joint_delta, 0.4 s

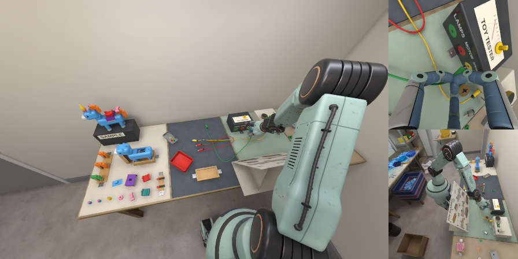R joints 34 41 110 93 18 -65, 494 -270 66, 48 -1 -87, 47 -84 27, 2, tips 0 -7 133, 7 5 129, -8 8 134. Torso joints 305. Base. Camera 44 196 748, 61 -11 -78, -18 -98 0

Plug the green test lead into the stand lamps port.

R590553411494528445498t500507495i498499499m509492493 B500500500
